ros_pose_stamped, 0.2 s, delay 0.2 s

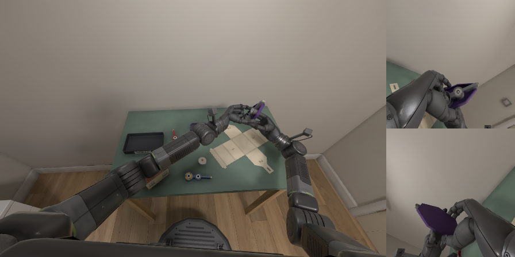R 530 -220 978, 2 95 31, 100 -1 -2, 47, tips 13 15 124, 23 77 125, 4 77 125, -10 42 56, -22 42 51. L 529 -211 1004, 1 -100 -1, -100 -1 1, 38, tips 15 -11 125, 15 -83 126, 6 -44 74, -10 -41 65, -21 -39 59. Base. Head 3 50. Camera 71 2 1453, 63 4 -77, 6 -100 0
right_pose: {position: {x: 0.5300, y: -0.2203, z: 0.9785}, orientation: {x: -0.421, y: -0.407, z: -0.574, w: 0.572}}
right_gripper: {position: 0.0471}
right_thumb: {thumb_x: 0.0135, thumb_y: 0.0151, thumb_z: 0.1244}
right_index: {index_x: 0.0233, index_y: 0.0772, index_z: 0.1253}
right_middle: {middle_x: 0.0044, middle_y: 0.0773, middle_z: 0.1254}
right_ring: {ring_x: -0.0099, ring_y: 0.0425, ring_z: 0.0561}
right_little: {little_x: -0.0222, little_y: 0.0416, little_z: 0.0510}
left_pose: {position: {x: 0.5294, y: -0.2106, z: 1.0044}, orientation: {x: 0.507, y: -0.498, z: 0.496, w: 0.499}}
left_gripper: {position: 0.0378}
left_thumb: {thumb_x: 0.0152, thumb_y: -0.0106, thumb_z: 0.1246}
left_index: {index_x: 0.0152, index_y: -0.0831, index_z: 0.1255}
left_middle: {middle_x: 0.0061, middle_y: -0.0436, middle_z: 0.0741}
left_ring: {ring_x: -0.0099, ring_y: -0.0406, ring_z: 0.0654}
left_little: {little_x: -0.0214, little_y: -0.0385, little_z: 0.0593}
base: {forward: 0.0000, left: 0.0000, turn_left: 0.000}
head: {pan: 0.057, tilt: 0.876}

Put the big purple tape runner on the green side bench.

right_pose: {position: {x: 0.5301, y: -0.2203, z: 0.9786}, orientation: {x: -0.421, y: -0.407, z: -0.574, w: 0.572}}
right_gripper: {position: 0.0325}
right_thumb: {thumb_x: 0.0190, thumb_y: 0.0654, thumb_z: 0.1037}
right_index: {index_x: 0.0212, index_y: 0.0496, index_z: 0.1174}
right_middle: {middle_x: 0.0055, middle_y: 0.0497, middle_z: 0.1153}
right_ring: {ring_x: -0.0100, ring_y: 0.0426, ring_z: 0.0560}
right_little: {little_x: -0.0216, little_y: 0.0417, little_z: 0.0518}
left_pose: {position: {x: 0.5294, y: -0.2106, z: 1.0043}, orientation: {x: 0.507, y: -0.498, z: 0.496, w: 0.499}}
left_gripper: {position: 0.0172}
left_thumb: {thumb_x: 0.0149, thumb_y: -0.0170, thumb_z: 0.1237}
left_index: {index_x: 0.0150, index_y: -0.0754, index_z: 0.1247}
left_middle: {middle_x: 0.0060, middle_y: -0.0437, middle_z: 0.0745}
left_ring: {ring_x: -0.0100, ring_y: -0.0406, ring_z: 0.0647}
left_little: {little_x: -0.0205, little_y: -0.0386, little_z: 0.0592}
